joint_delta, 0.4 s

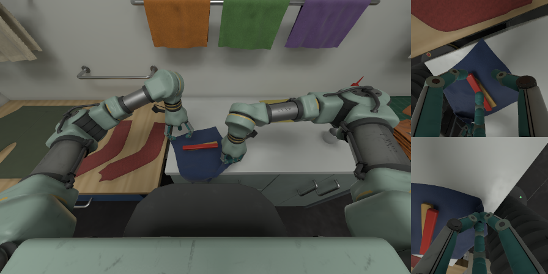R joints 87 31 -99 125 -130 99 64, 379 -102 464, 0 0 -100, -100 -1 0, 0, tips 0 -6 148, 6 3 149, -9 5 150. L joints 72 27 -68 101 126 -133 -50, 489 111 499, -1 -1 -100, 98 19 -1, 50, tips 0 33 147, 29 -17 147, -29 -16 147. Torso joints 343. Base. Head 0 52. Camera 102 0 970, 62 0 -79, 0 -100 0

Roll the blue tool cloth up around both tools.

R500500500500500500500524t500520487i474485480m528484480 L496505504493495501496489t500494500i496503500m505503500 B500500500
